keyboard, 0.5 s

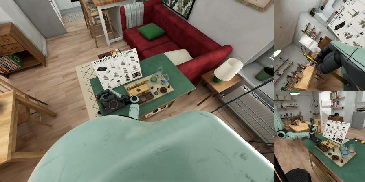R -278 703 340, -89 0 -45, -45 -1 89, 7, tips 20 43 148, 31 69 150, 8 69 149, -13 51 67. Camera 906, 0 86 50, 100 0 0

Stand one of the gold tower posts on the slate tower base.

> f6 s1 x7
